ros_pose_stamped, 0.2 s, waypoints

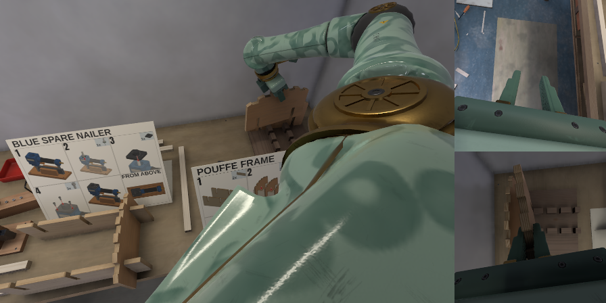R 266 -695 242, -28 -43 -86, -83 55 0, 12. L 340 410 172, 47 33 -82, 58 -81 0, 33. Base. Head -54 52. Camera 52 -87 723, 37 -49 -79, -81 -58 -2
right_pose: {position: {x: 0.2659, y: -0.6946, z: 0.2421}, orientation: {x: 0.456, y: -0.850, z: 0.127, w: 0.231}}
right_gripper: {position: 0.0119}
left_pose: {position: {x: 0.3401, y: 0.4099, z: 0.1720}, orientation: {x: -0.907, y: -0.290, z: -0.290, w: 0.091}}
left_gripper: {position: 0.0333}
base: {forward: 0.0000, left: 0.0000, turn_left: 0.000}
head: {pan: -0.951, tilt: 0.901}

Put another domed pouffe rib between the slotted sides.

right_pose: {position: {x: 0.2887, y: -0.6482, z: 0.2715}, orientation: {x: 0.530, y: -0.806, z: 0.143, w: 0.220}}
right_gripper: {position: 0.0000}
left_pose: {position: {x: 0.3402, y: 0.4100, z: 0.1719}, orientation: {x: -0.908, y: -0.290, z: -0.290, w: 0.090}}
base: {forward: -0.0001, left: -0.0001, turn_left: 0.000}
